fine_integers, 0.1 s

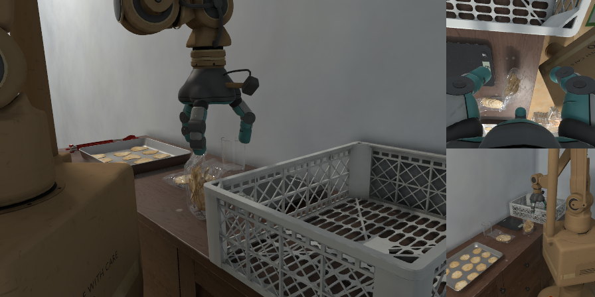R 311 183 181, 0 0 -100, -95 -33 0, 99, tips 0 -60 120, 52 30 120, -52 30 120. Camera 407 -448 308, -12 97 -23, 99 11 -3
31058,18308,18060,-25559,18204,-19,9927,0,-6039,11990,5183,2992,11998,-5185,2994,11997

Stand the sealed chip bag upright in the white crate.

30507,19151,18030,-25555,18118,242,9937,0,-6063,11989,5223,3000,11996,-5224,3001,11995
